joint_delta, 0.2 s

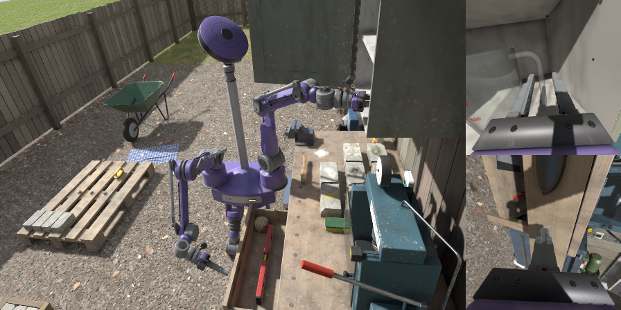R joints 2 61 151 65 82 -2, 541 16 53, 13 90 -43, 6 42 90, 0. L joints 48 -1 60 -92 30 -86, 310 683 794, 21 98 0, 98 -21 -6, 36. Torso joints 320. Camera 1463 419 1304, -81 -25 -52, -22 97 -13

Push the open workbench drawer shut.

L498497500500502500500
